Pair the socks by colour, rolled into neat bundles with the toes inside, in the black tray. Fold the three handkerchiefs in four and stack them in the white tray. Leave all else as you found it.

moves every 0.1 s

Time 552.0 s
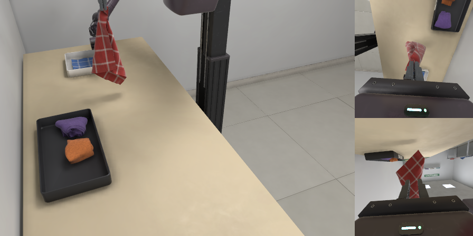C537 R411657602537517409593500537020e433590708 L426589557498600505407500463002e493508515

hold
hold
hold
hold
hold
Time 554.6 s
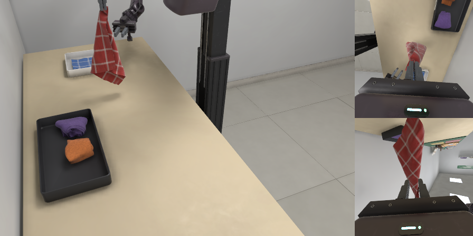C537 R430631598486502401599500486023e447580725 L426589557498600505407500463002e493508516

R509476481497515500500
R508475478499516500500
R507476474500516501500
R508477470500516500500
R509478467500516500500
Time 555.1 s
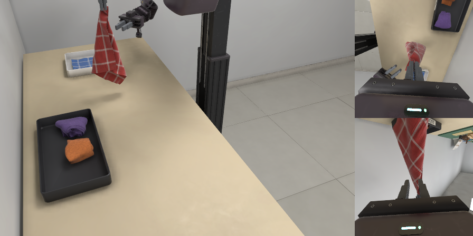C537 R434619587460500408592500460023e446596717 L426589557498600505407500463002e493508516

R510479465500516500500
R508485476500511500500
R504494491
hold
R500500502500500500500
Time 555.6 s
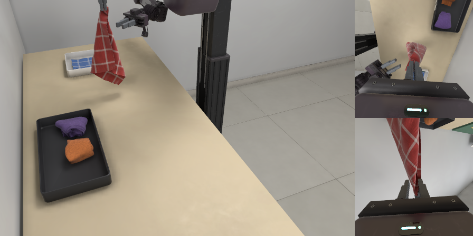C537 R437612575444500417583500444023e450614702 L427589556498600505407500463002e493508516

hold
hold
hold
hold
R502499500
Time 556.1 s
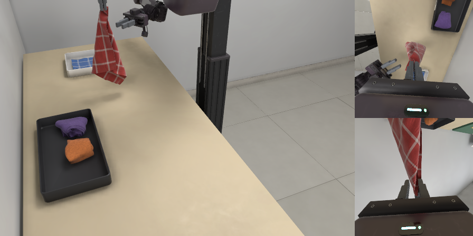C537 R437612575444500417583500444023e450614702 L426589557498600505407500463002e493508516

hold
hold
hold
hold
hold
hold
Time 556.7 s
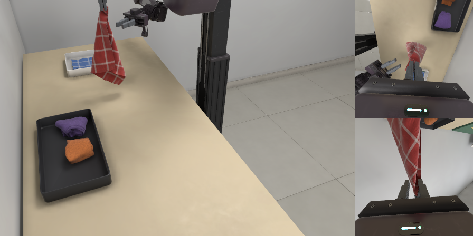C537 R437612575444500417583500444023e450614702 L426589557498600505407500463002e493508516

hold
hold
hold
hold
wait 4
L501499500500493500500
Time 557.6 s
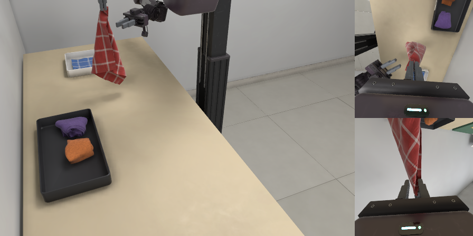C537 R437612575444500417583500444023e450614702 L426589557498600505408500461002e493508516

L501499500500486500500
L500499500500484500500
L500500500500484500500
L500500500500484500500
L501499500500484500500e499500500
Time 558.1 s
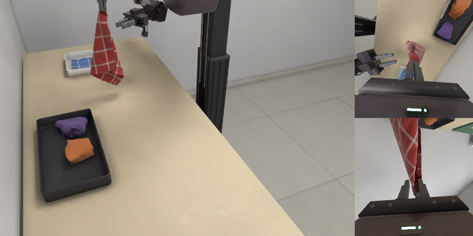C537 R437612575444500417583500444023e450614702 L426589557497600504424500435002e492510514

L501499500500484500500e501496503
L501499500500484501500e502494505
L500499500500484501500
L501499500500484500500
L500500500500484500500
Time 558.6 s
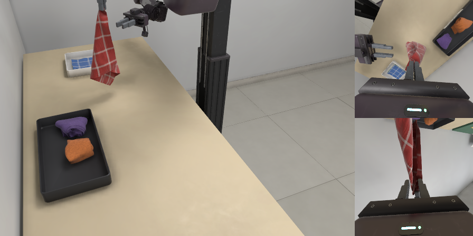C537 R437612575444500417583500444023e450614702 L426589557496600503445500417002e493508515

L500500499500484500500
L500499499500484500500e498500502
L501499500500484500500e500496505
L501499501500484500500e501494506
L501499500500484500500
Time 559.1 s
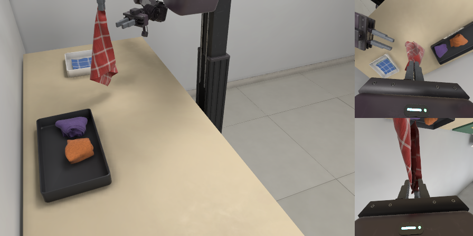C537 R437612575444500417583500444023e450614702 L425589556495600501476500403002e493507516

L500500500500484500500
L500500500500484500500
L500500499500484500500
L500499499500484501500e498501501
L501499500500484501500
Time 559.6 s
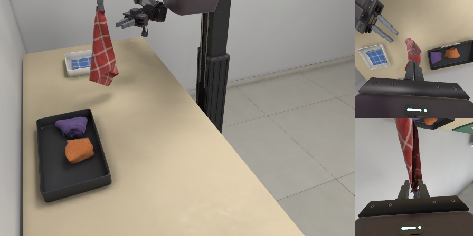C537 R437612575444500417583500444023e450614702 L424589556495600500504500400002e491508516

L502499501500484500500
L501499500500484500500
L500499500500485500500
L500500500500491500500
L501500500500497500500
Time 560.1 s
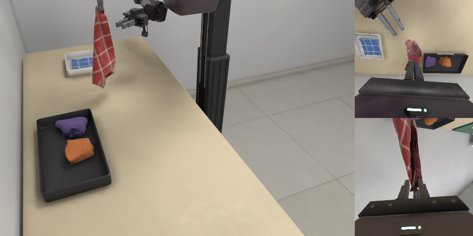C537 R437612575444500417583500444023e450614702 L424589556495600498531500405002e490510516

hold
hold
hold
hold
L501499501
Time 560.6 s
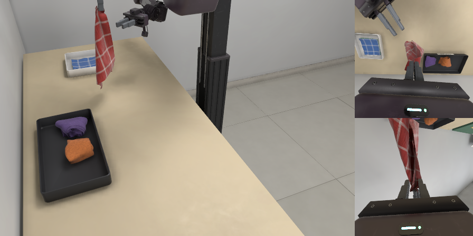C537 R437612575444500417583500444023e450614702 L424589556495600498531500405002e490510516

hold
hold
hold
hold
hold
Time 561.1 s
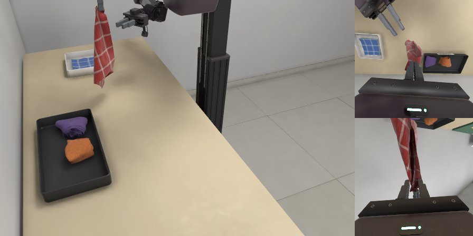C537 R437612575444500417583500444023e450614702 L424589556495600498531500405002e490510516

L501499500
hold
hold
hold
hold
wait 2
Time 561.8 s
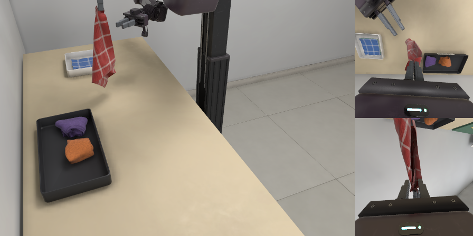C537 R437612575444500417583500444023e450614702 L424589556495600498530500405002e490510516

hold
hold
hold
hold
hold
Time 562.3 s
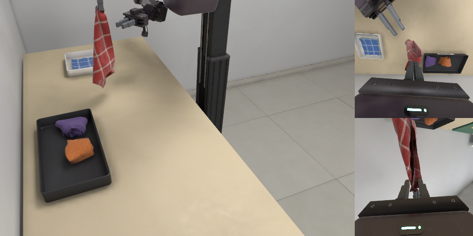C537 R437612575444500417583500444023e450614702 L424589556495600498530500405002e490510516

hold
hold
hold
hold
hold
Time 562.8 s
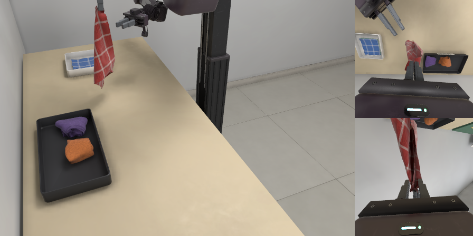C537 R437612575444500417583500444023e450614702 L424589556495600498530500405002e490510516

hold
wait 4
R494501493500498500500
R488502486500497500496e484494493
R486503484500496500500
R488503484500496500494
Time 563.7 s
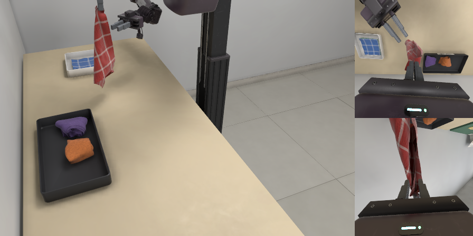C537 R432613570447500415585500447023e446612700 L424589556495600498530500405002e490509516

R490502486500496500500
R493500488500496500500
R495499489
R496499490
R496500490500499500500
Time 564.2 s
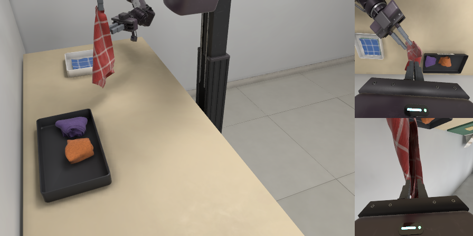C537 R427614563451500413587500451017e442612696 L424589556495600498530500405002e490509516

R496499491
R497499492
R499499493500499500500
R501500496
hold
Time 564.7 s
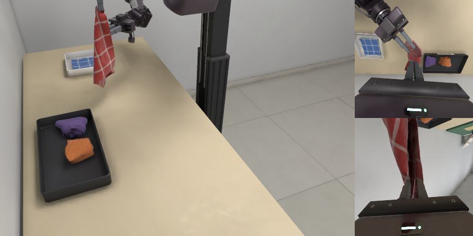C537 R426614559453500412588499453017e440612693 L424589556495600498530500405002e490509516

hold
hold
hold
hold
R501500501
